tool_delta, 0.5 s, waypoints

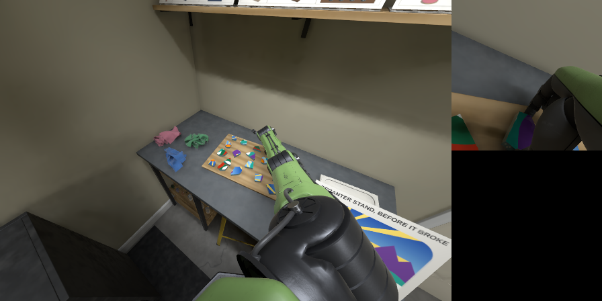R 276 682 656, 1 100 -1, 82 0 57, 29, tips 15 16 124, 15 76 125, 6 43 70, -10 40 62. Base. Head -40 45. Camera 711, 0 72 70, 100 0 0

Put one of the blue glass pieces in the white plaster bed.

R500500477499496500485t501512499i501488499m500500495r500501496 B500500500 E501500
